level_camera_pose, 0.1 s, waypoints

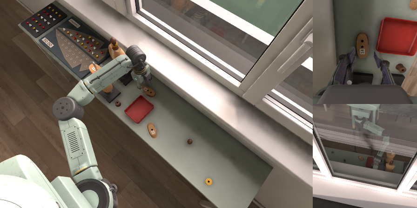R -82 933 513, 8 100 -6, -58 0 -82, 51. Base. Camera 1006, -2 92 40, 100 2 0
R479733378508600494442500418051 B500500500

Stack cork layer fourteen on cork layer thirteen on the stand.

R482744379508600494443500418051 B501500500
